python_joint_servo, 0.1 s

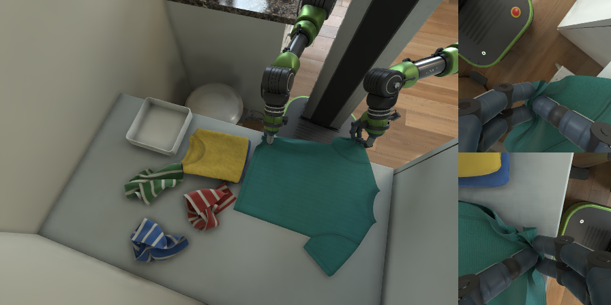R joints 2 -14 108 16 -57 155, 437 -207 32, 0 0 -100, -95 -33 0, 0, tips 0 -6 141, 12 7 144, -12 7 144. L joints -45 -19 112 -40 -87 -98, 318 83 30, 0 0 -100, 80 60 0, 0, tips 0 7 141, 12 -9 144, -12 -8 144. Torso joints 718. Base. Camera 829 -139 831, -32 -20 -93, -43 90 -5
right.servo_j([0.033, -0.247, 1.891, 0.281, -0.993, 2.703])
right.gripper.move(0.000)
right.move_thumb(0.000, -0.006, 0.141)
right.move_index(0.012, 0.007, 0.144)
right.move_middle(-0.012, 0.007, 0.144)
left.servo_j([-0.785, -0.336, 1.957, -0.694, -1.521, -1.711])
left.gripper.move(0.000)
left.move_thumb(0.000, 0.007, 0.141)
left.move_index(0.012, -0.009, 0.144)
left.move_middle(-0.012, -0.008, 0.144)
torso.move(0.718)
base.move(0.000, 0.000, 0.000)

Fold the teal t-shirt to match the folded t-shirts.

right.servo_j([0.041, -0.293, 1.928, 0.289, -0.988, 2.689])
right.move_thumb(0.000, 0.013, 0.130)
right.move_index(0.012, -0.009, 0.136)
right.move_middle(-0.012, -0.009, 0.136)
left.servo_j([-0.838, -0.361, 1.978, -0.695, -1.553, -1.668])
left.move_thumb(0.000, -0.013, 0.130)
left.move_index(0.012, 0.008, 0.136)
left.move_middle(-0.012, 0.009, 0.136)
